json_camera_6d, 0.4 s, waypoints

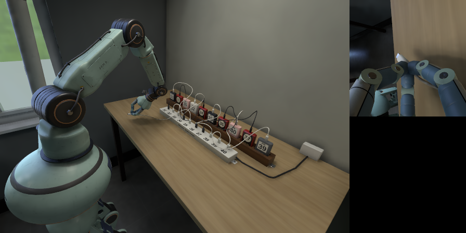R -263 -26 1061, -72 55 42, 68 69 25, 0, tips 0 -6 148, 6 3 147, -7 4 147. Base. Camera 556, 3 -88 -48
{"arm": {"position": [-0.263, -0.026, 1.061], "rotation": [0.156, -0.465, 0.871, 0.677, 0.693, 0.249], "gripper": 0.000, "thumb": [0.000, -0.006, 0.148], "index": [0.006, 0.003, 0.147], "middle": [-0.007, 0.004, 0.147]}, "base": [0.000, 0.000, 0.000]}

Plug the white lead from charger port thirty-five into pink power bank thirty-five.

{"arm": {"position": [-0.263, -0.030, 1.058], "rotation": [0.154, -0.464, 0.872, 0.675, 0.694, 0.250], "gripper": 0.000, "thumb": [0.000, 0.001, 0.144], "index": [-0.001, -0.001, 0.143], "middle": [0.001, 0.000, 0.143]}, "base": [0.000, 0.000, 0.000]}
